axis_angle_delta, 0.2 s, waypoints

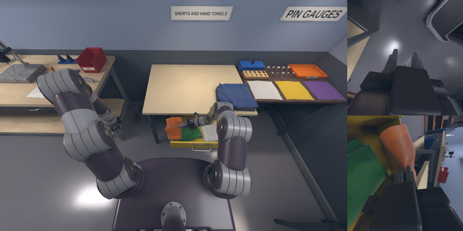R 449 -50 790, 1 88 -47, -1 47 88, 9. L 366 365 897, 1 0 -100, -87 -50 -1, 40. Base. Head 0 56. Camera 14 1 1594, 56 0 -83, 0 -100 0

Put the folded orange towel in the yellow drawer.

right position: 0.1 -1.0 -1.2; rotation: -1.00 0.02 0.00 2.5; gripper: 0.5
left position: 0.0 0.0 0.0
base: 0.0 0.0 0.0
